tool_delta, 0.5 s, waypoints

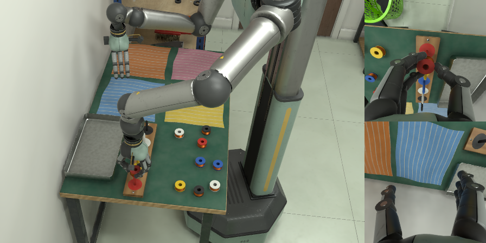R -207 1097 1404, 0 100 0, 17 0 -99, 126, tips 0 -75 145, 23 74 147, 0 74 147, -23 74 147. L -114 1195 938, 1 100 1, -99 1 10, 32, tips 0 26 145, 23 -6 146, 0 -23 147, -23 -6 146. Base. Camera 1294, 3 71 70, 100 -4 0

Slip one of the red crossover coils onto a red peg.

R500500500500500500500 L505503500500500500485t500488496i500505497m500509497r500505498 B500500500
